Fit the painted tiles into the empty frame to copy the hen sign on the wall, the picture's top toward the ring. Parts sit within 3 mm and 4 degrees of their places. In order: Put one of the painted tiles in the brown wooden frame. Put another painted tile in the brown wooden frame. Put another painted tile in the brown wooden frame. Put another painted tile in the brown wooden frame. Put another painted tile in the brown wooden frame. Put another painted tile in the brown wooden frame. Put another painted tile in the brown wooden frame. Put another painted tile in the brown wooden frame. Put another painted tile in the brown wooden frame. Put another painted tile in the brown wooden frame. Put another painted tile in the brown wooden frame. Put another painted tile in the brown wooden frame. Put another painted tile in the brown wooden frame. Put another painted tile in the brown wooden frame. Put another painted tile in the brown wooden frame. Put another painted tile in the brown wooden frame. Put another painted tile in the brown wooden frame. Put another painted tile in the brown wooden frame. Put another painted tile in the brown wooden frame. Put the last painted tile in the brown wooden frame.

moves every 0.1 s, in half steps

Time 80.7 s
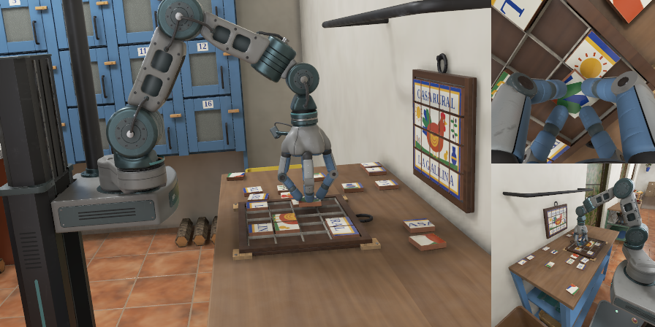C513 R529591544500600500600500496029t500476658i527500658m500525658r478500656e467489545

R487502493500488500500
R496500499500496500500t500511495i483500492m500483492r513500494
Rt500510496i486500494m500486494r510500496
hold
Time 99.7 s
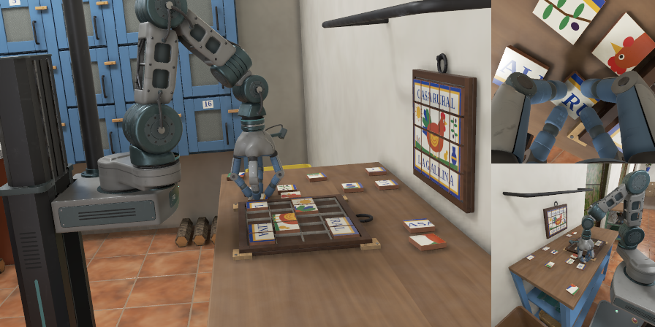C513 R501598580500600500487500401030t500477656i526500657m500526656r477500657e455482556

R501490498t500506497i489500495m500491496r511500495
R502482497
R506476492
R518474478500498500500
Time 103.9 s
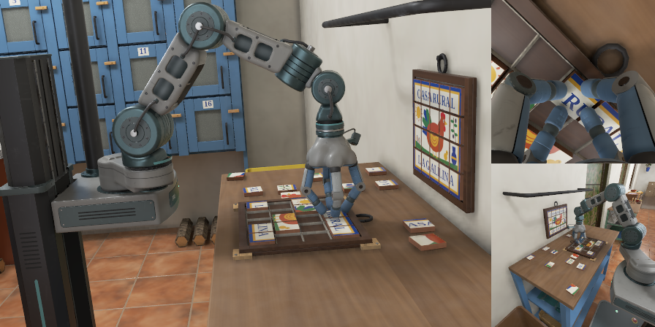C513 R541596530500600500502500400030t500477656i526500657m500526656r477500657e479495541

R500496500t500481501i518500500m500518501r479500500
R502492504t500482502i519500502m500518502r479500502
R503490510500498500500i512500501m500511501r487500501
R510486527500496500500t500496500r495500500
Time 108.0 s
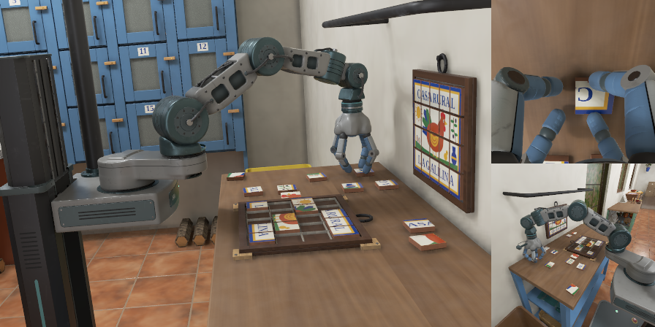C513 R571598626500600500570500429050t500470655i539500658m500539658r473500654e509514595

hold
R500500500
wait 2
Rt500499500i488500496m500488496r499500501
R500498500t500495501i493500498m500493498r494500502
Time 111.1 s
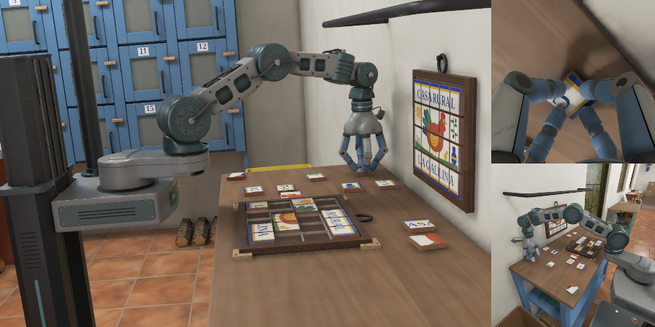C513 R578598626500600500499500400030t500475657i523500657m500524657r474500657e513518598

R500500500t500508498i489500496m500488496r512500496
R500496500t500509497i488500495m500487495r513500495
R500492500i487500494m500486494r514500494
R496486495500498500500t500510496i485500494m500484494r515500494
R492478484500492500500t500511495i484500493m500483492r517500493
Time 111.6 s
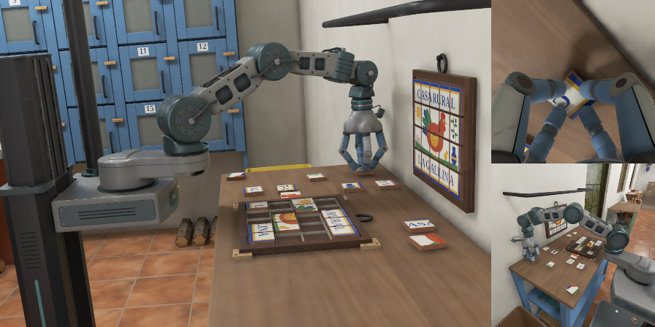C513 R578596626500600500500500400030t500475657i523500657m500524657r475500657e513517598

R483474466500480500500
R470472446500466500500t500513494i482500491m500481490r519500491
R459476424500452500500
R448484404500436500500
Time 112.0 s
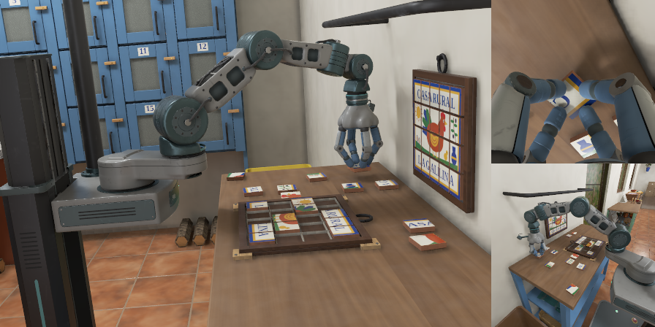C513 R572591615501600500523500403030t500475657i523500657m500524658r475500658e507509589

R440490391499426502500
R438496387500422503500
R438498387500420503500
R438500387499420502500e443476422
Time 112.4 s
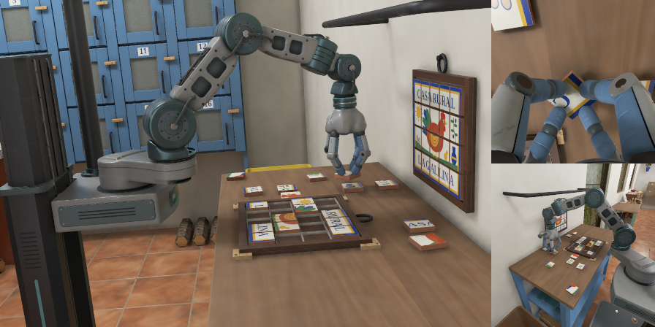C513 R559590591501600500572500431029t500475657i523500657m500524658r475500658e495499571

R438500387499422502500
R438502387500424503500
R445504399500432503500
R453504415499444502500
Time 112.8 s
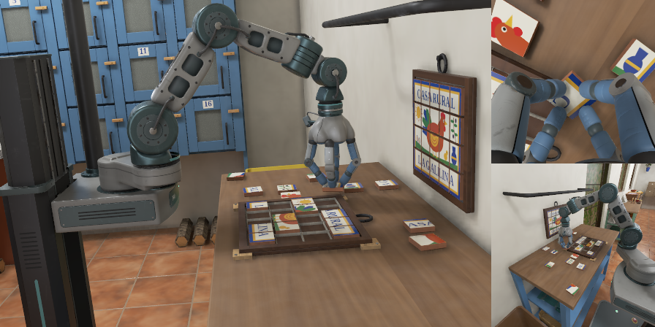C513 R546591568500600500598500479029t500475657i523500657m500524658r475500657e482494556

R465504436499458502500
R479504458500472500500
R489502477500486500500
R496500492499496502500
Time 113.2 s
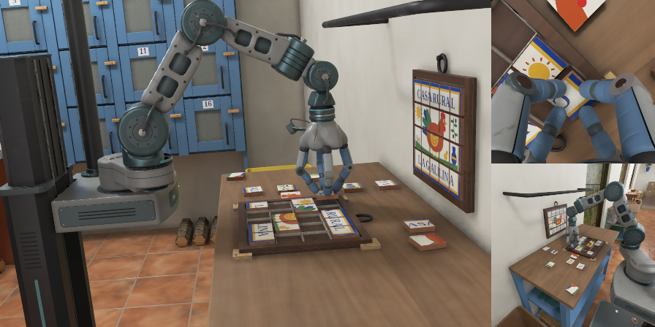C513 R541591557500600500600500502029t500475657i523500657m500524658r475500657e477493551

hold
hold
hold
R498502499500500500500
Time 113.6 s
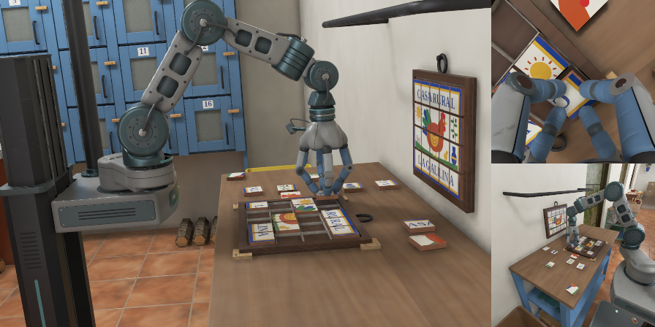C513 R541591557500600500600500502029t500475657i523500657m500524658r475500657e477493551

R497506500
R497510500
R499510502
R500510500
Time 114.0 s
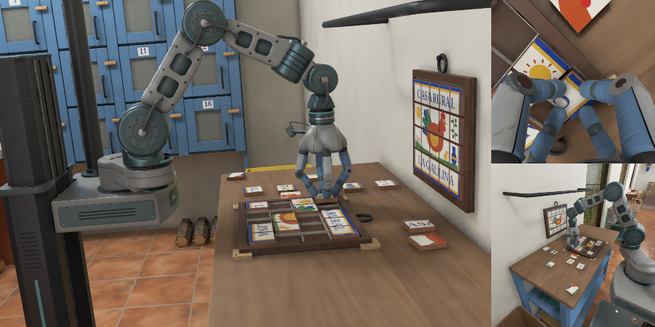C513 R540593558500600500600500502029t500475657i523500657m500524658r475500657e478493551

R500510500
R500510500
R500510500
R500508500
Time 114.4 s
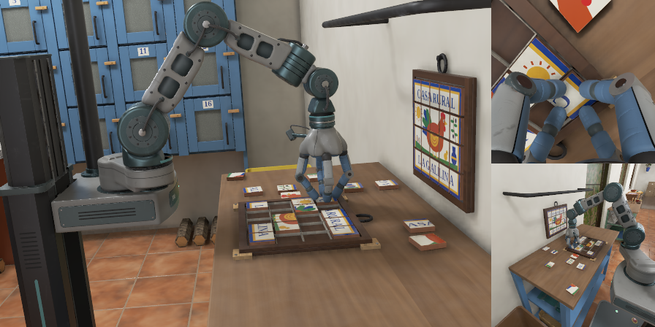C513 R541596558500600500600500502030t500475657i523500657m500524658r475500657e479494551

hold
R500500500
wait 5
Rm500481491
R500498500t500508496i488500494m500487494r513500494
R500496500t500499499i500500498m500499498r502500498
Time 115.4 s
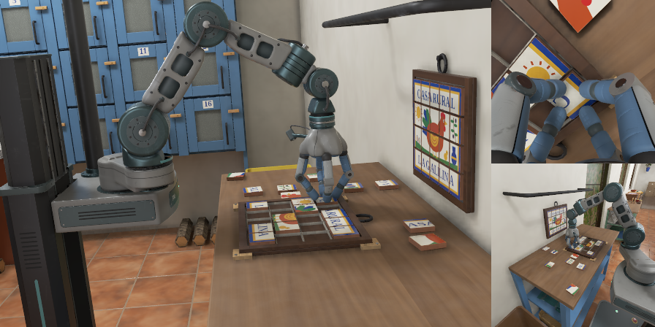C513 R541595558500600500600500502030t500475657i523500657m500524658r475500657e479494551

Rt500493500i508500500m500508500r494500500
R500494503t500492501i510500501m500509500r492500500
R504490508
R517486524r497500500
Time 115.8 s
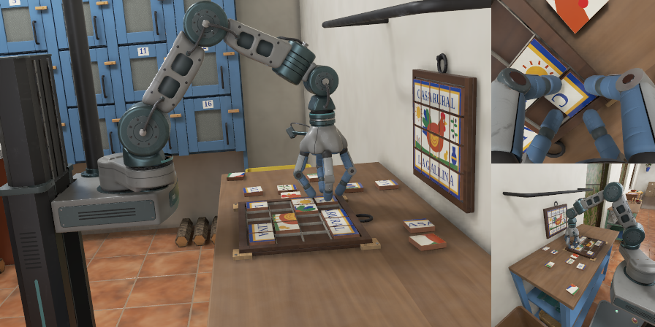C513 R541594559500600500600500502045t500468658i532500658m500532657r468500657e479493552

R530484541500502500500i501500500m500501500
R547484565500504500500
R560488585500506500500
R566504594
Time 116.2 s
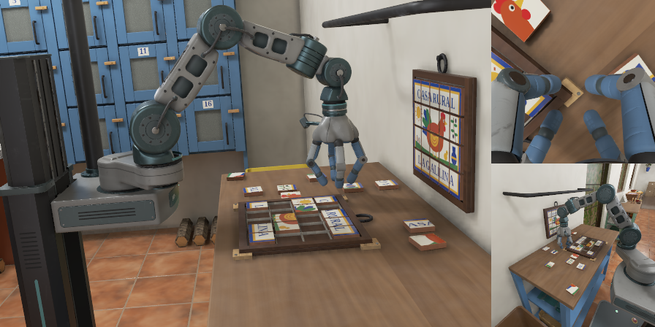C513 R552591574500600500600500499046t500467658i532500657m500533657r468500657e486496559

R564518590500504500500
R552526572
R538528554500504497500
R522524531
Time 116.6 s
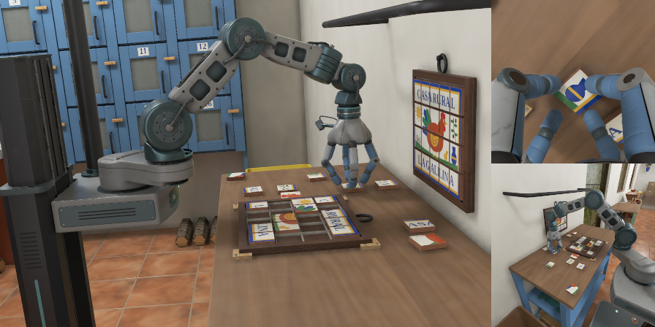C513 R561596587499600500600501496046t500467658i532500657m500533657r468500657e498503570

R510516514
R503508502
hold
hold
hold
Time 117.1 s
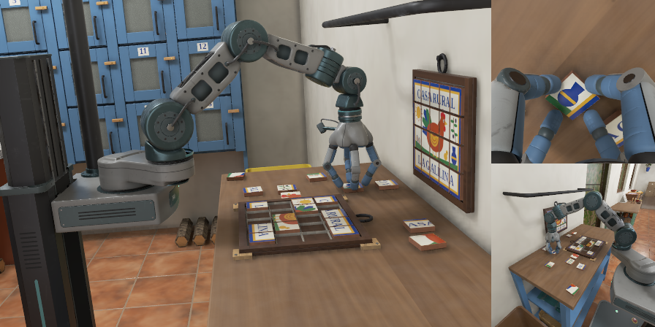C513 R563598589500600500600500496046t500467658i532500657m500533657r468500657e499504571

Rt500512500i488500500m500488500r511500500
hold
Rt500501499i499500499m500499499r501500499
Rt500507497i490500496m500490496r510500497
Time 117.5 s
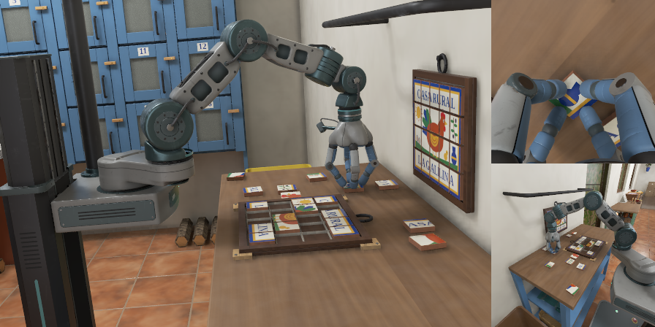C513 R563598589500600500600500496031t500475657i525500657m500525657r474500657e499504571

Rt500508497i489500496m500489496r511500496
R500498500t500509497i488500496m500488496r512500496
R500496500i487500495m500487495r513500495
R500492500t500510496i486500494m500485494r514500494
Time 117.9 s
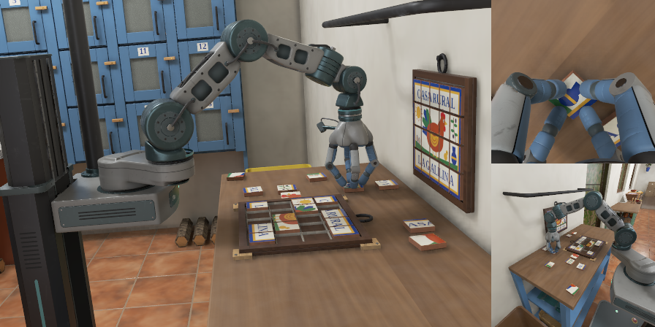C513 R563597589500600500600500496030t500476658i524500657m500525658r475500657e499504571

R496486495500502500500t500511495i485500493m500484493r516500493
R492478484500506500500t500512495i483500492m500483492r517500492
R481474464500514500500
R468474442500524500500t500513494i481500491m500481491r519500491
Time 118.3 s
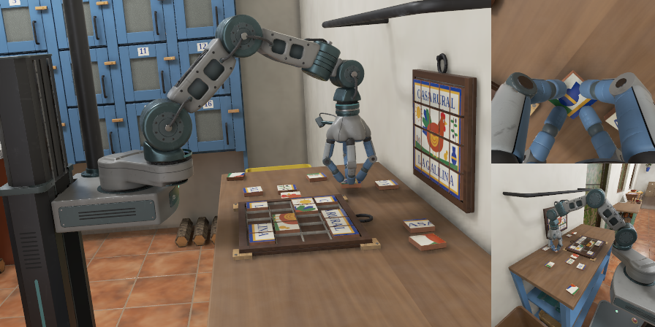C513 R560593584500600500599500488029t500476658i524500657m500525658r475500657e496501568

R455478419500534500500
R445484399502544501500e445472436
R438490387502554501500e438474431
R436496383500560500500e439476437
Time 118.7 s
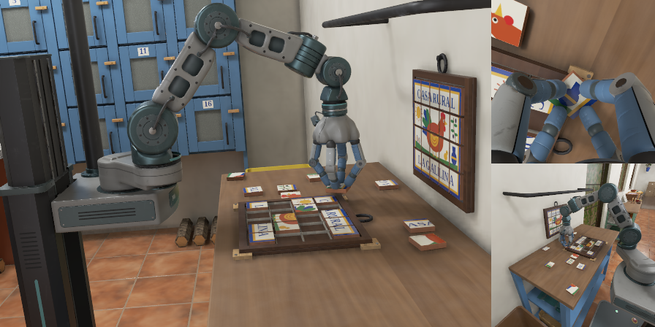C513 R548590561501600500589499455029t500476658i524500657m500524658r475500657e484495556

R435498385499564502500
R435500385500566503500
R435500382502568501500
R436500383500568500500
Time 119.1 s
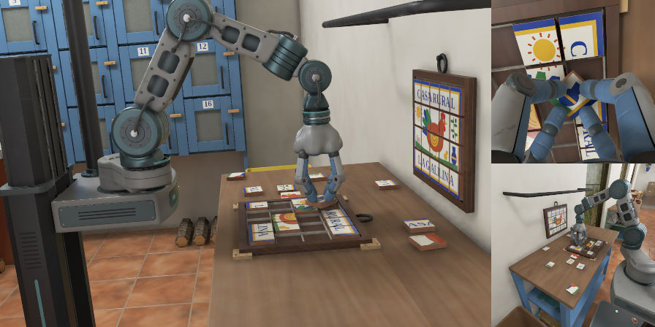C513 R534590537501600500557500418029t500476658i524500657m500525658r475500657e472490544

R435498385499564502500
R435500385499560502500
R439502390500554500500
R446502400500544500500
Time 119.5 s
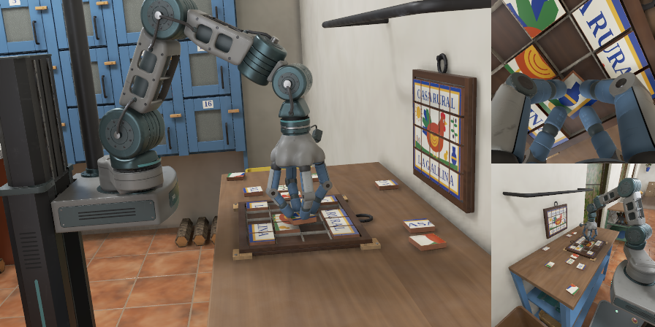C513 R522590515501600500521500402029t500476658i524500657m500524658r475500657e462488534

R455504421499532502500e473504466
R469504443499522502500
R480504466499514502500
R493504485
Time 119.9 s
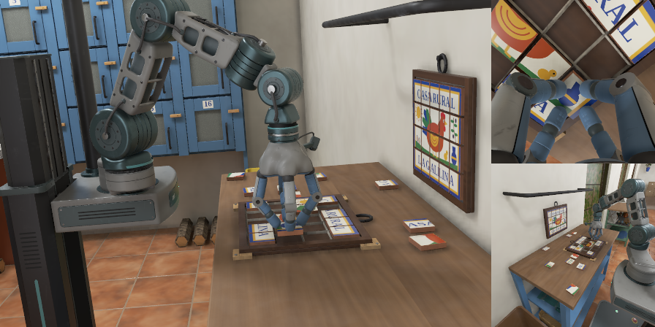C513 R514591502500600500502500400029t500476658i524500657m500524658r475500657e459489529

R498502496
hold
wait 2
R502502501
R502506501501502498500
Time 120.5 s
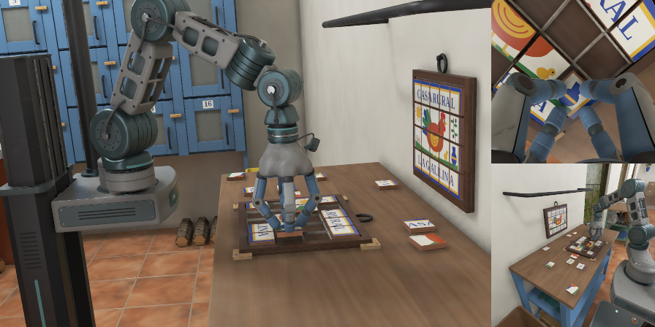C513 R514591502500600500502500400029t500476658i524500657m500525658r475500657e459489529

R502510501
R499512502
R502510501
R502510501
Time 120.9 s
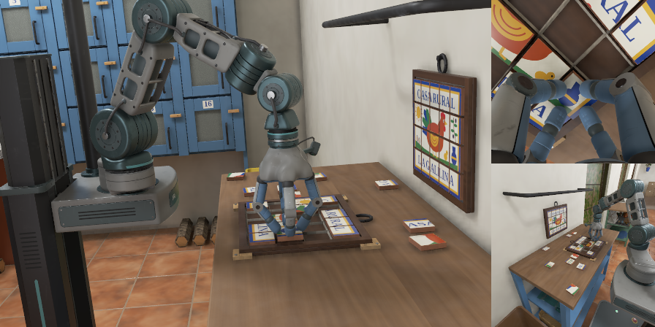C513 R514594502500600500501500400029t500476658i524500657m500525658r475500657e460490528

R500510500
R498510499
R500508500
hold
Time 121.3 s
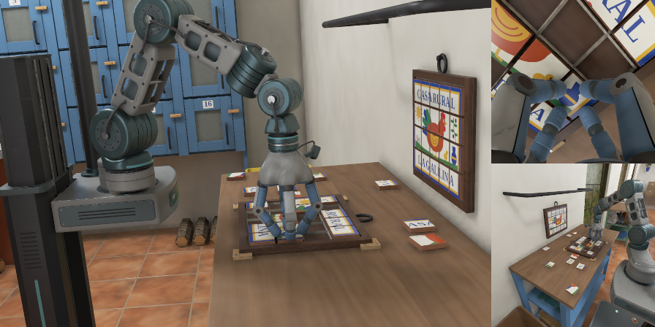C513 R514596502500600500501500400029t500476658i524500657m500524658r475500657e460490528

R500500500
hold
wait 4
Rt500511495i484500492m500483492r517500492
R500498500t500500498i497500497m500496497r504500497
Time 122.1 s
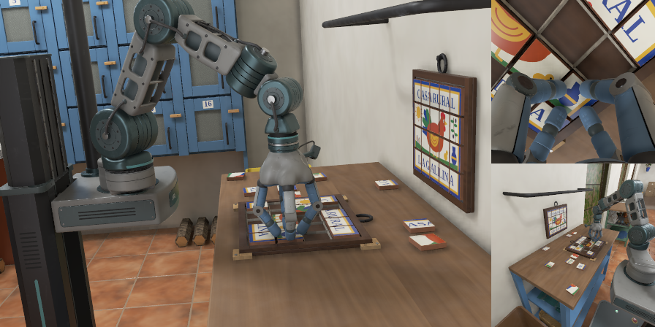C513 R514596502500600500501500400029t500476658i524500657m500525658r475500657e460490528

R502496501t500486500i513500500m500513500r487500500
R502496501t500482500i520500500m500520500r480500500
R503494502t500482501i520500501m500520501r480500501
R505490506500498500500m500511500r489500500
